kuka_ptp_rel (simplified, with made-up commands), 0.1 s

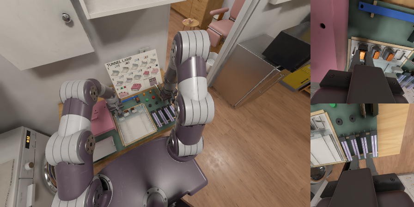R joints 21 18 22 118 0 22 -20, 352 -300 177, -1 0 -100, -1 -100 0, 23. L joints -22 54 11 84 0 32 21, 485 18 83, -1 0 -100, -1 -100 0, 17. Torso joints 836. Base. Camera 6 -33 829, 48 -25 -84, -45 -89 0

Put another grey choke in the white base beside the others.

L: PTP_REL {A1 -0.01, A2 0.34, A3 0.07, A4 -0.20, A5 0.00, A6 -0.21, A7 0.01}
L: GRIP(0.5)
